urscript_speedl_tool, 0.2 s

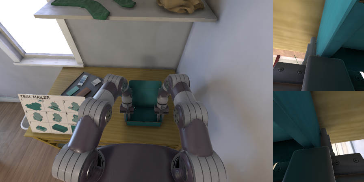R 170 870 371, -2 88 -48, 100 0 -4, 14. L -69 870 378, -2 88 -47, 100 0 -5, 14. Base. Head 2 54. Camera 899, 0 81 59, 100 0 0

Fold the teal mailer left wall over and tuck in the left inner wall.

speedl(in_tool([0.004, -0.085, 0.000, 0.00, 0.00, 0.00]), a=5) # right
rq_move(229) # right
speedl(in_tool([0.002, -0.088, -0.005, 0.04, -0.01, -0.01]), a=5) # left
rq_move(231) # left
set_base([0.000, 0.000, 0.00])
set_head([0.00, 0.00])
